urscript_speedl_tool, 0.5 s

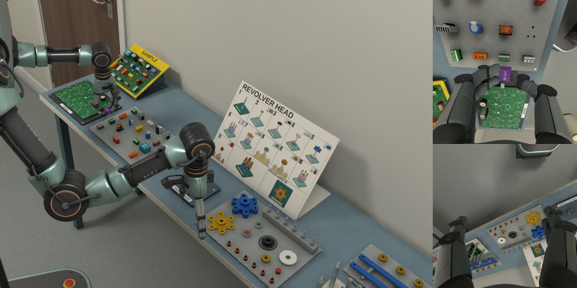R -1 1002 929, 0 100 0, -30 0 95, 126, tips 0 -75 146, 12 74 147, -12 74 147. L -343 1184 1606, 2 100 3, -73 3 -68, 16, tips 0 17 145, 12 -15 147, -12 -16 146. Base. Camera 1245, 4 64 77, 100 -6 0

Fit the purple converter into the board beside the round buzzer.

speedl(in_tool([0.000, 0.001, 0.000, 0.00, 0.00, 0.00]), a=5) # right
rq_move(0) # right
set_thumb([0.000, 0.000, 0.000]) # right
set_index([0.000, 0.000, 0.000]) # right
set_middle([0.000, 0.000, 0.000]) # right
speedl(in_tool([-0.150, -0.102, 0.031, -0.03, 0.00, 0.00]), a=5) # left
rq_move(254) # left
set_thumb([0.000, 0.000, 0.000]) # left
set_index([0.000, 0.000, 0.000]) # left
set_middle([0.000, 0.000, 0.000]) # left
set_base([0.000, 0.000, 0.000])
